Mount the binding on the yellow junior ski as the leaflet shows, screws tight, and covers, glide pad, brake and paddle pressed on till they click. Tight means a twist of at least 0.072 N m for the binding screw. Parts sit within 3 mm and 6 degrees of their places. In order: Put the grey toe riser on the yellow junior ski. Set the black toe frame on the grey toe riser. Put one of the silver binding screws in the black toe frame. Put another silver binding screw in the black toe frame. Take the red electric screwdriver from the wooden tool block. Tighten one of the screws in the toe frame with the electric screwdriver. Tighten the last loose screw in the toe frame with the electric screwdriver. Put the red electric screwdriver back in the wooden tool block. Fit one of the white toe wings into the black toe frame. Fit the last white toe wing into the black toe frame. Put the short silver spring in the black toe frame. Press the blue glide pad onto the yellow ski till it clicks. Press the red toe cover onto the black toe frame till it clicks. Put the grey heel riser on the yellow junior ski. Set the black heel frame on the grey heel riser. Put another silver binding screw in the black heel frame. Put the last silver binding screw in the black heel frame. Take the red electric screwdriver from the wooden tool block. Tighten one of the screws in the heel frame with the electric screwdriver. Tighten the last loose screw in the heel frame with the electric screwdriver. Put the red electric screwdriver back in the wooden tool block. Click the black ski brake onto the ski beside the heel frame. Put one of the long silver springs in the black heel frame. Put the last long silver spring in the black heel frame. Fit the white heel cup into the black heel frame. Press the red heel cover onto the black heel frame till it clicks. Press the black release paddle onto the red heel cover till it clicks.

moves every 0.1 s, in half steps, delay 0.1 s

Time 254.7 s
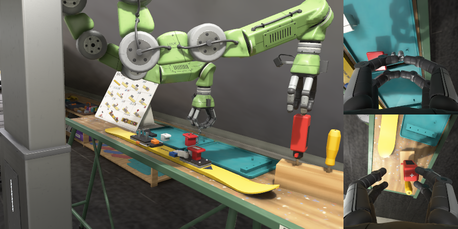C511 R592532461497600500556501583061t518462646i518539646m482539646r482461646e519490452 L534575569501600501590499544008t518512631i518488631m482494630r482506631e462512542

L384474490498426502500
L374484488498420502500
L370492490500416502500
L370498490499414504500
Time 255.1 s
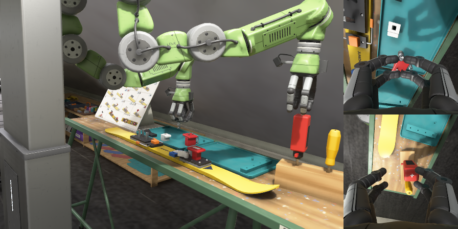C511 R591532461497600500556501583061t518462646i518539646m482539646r482461646e519490452 L511570567502600501555498584008t518512631i518488631m482494630r482506631e443521537

L372502490497416504500
L378504489497420504500
L392502492499430504500
L412502494499444504500
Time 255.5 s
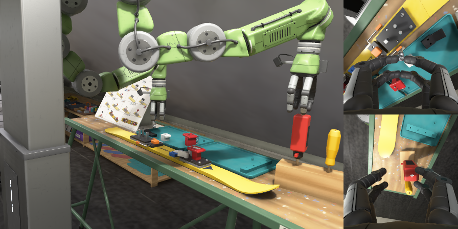C511 R591532461497600500556501583061t518462646i518539646m482539646r482461646e519490452 L485570565501600501499499600008t518512631i518488631m482494630r482506631e422528529

L434502496500458502500
L452502495500468502500
L468502496500480502500
hold
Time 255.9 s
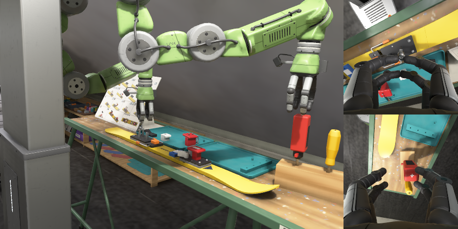C511 R591532461497600500556501583061t518462646i518539646m482539646r482461646e519490452 L473570564501600501471499596008t518512631i518488630m482494630r482506631e411529524

L494500501500498502500
hold
hold
L498500500
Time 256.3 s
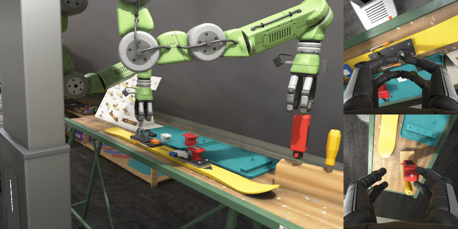C511 R591532461498600500556501583061t518462646i518539646m482539646r482461646e519490452 L472570564499600501469499595008t518512631i518488630m482494630r482506631e410529523

L500500500498500500500
L500504500
L500506502
L498508500
L498508500
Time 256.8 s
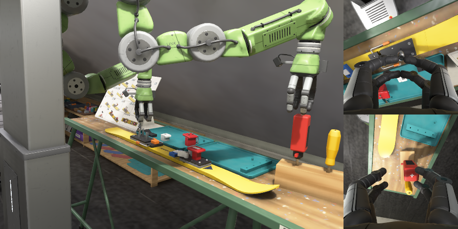C511 R591532461498600500556501583061t518462646i518539646m482539646r482461646e519490452 L472571564499600500469500595008t518512631i518488630m482494630r482506631e411529523

L498508500
L498508500
L498508500
L498508500
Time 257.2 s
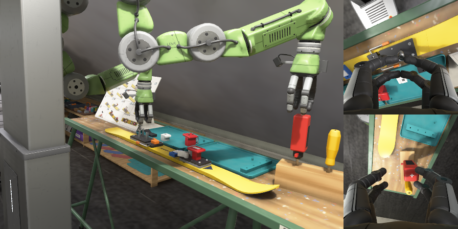C511 R591532461498600500556501583061t518462646i518539646m482539646r482461646e519490452 L472573564499600500469500595008t518512631i518488631m482494630r482506631e410530523

L498508500
L498508500
L500508500
L498508500
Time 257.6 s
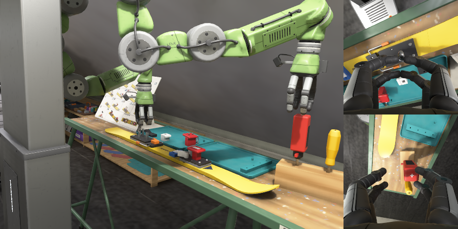C511 R591532461498600500556501583061t518462646i518539646m482539646r482461646e519490452 L473575564499600500469500595008t518512631i518488631m482494630r482506631e410531523

L498508500
L498508500
L498510502
L498510502
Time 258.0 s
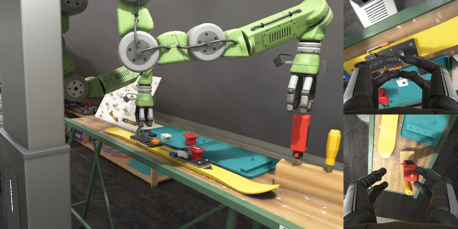C511 R591532461498600500556501583061t518462646i518539646m482539646r482461646e519490452 L473577564499600500469500595008t518512631i518488631m482494630r482506631e410531523

L498510500
L498510500
L496510499
L496510499
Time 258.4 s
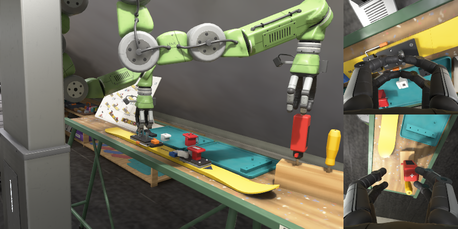C511 R591532461498600500556501583061t518462646i518539646m482539646r482461646e519490452 L473579564499600500469500595008t518512631i518488630m482494630r482506631e410532523

L498506500
hold
L496502499
hold
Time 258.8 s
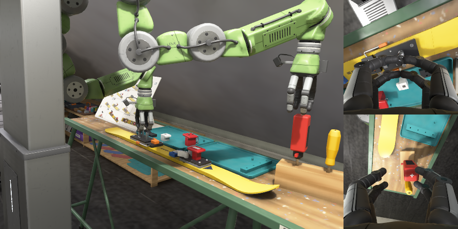C511 R591532461498600500556501583061t518462646i518539646m482539646r482461646e519490452 L473580564499600500469500595008t518512631i518488630m482494630r482506631e410533523

hold
Lt500499499i500502499m500502499r500498499
L498500502t500500501i500501500m500501500r500499500
L498498502t500501500i500499500m500499500r500501500
Lt500502500i500498500m500498500r500502500
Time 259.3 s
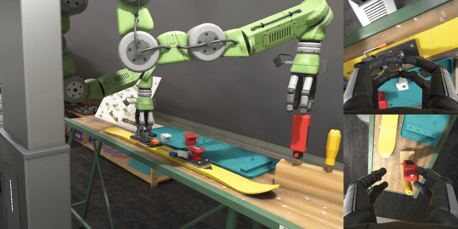C511 R591532461498600500556501583061t518462646i518539646m482539646r482461646e519490452 L473580564499600500469500595008t518512631i518488630m482493631r482506631e410533523

L496496499t500503500i500497500m500497500r500503500
L498494500t500506500i500493500m500491500r500510500
L502480500t500506500i500493500m500489500r500512500
L512468500t500504500i500496500
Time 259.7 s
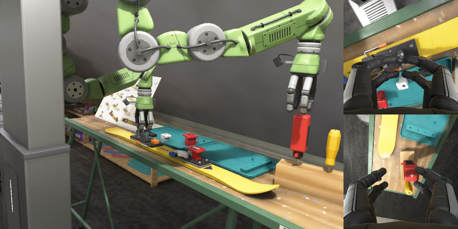C511 R591532461498600500556501583061t518462646i518539646m482539646r482461646e519490452 L473579564499600500469500595017t518517631i518484630m482488631r482512631e410532523

L544470502i500498500
L580478505
L609486506
L624494509
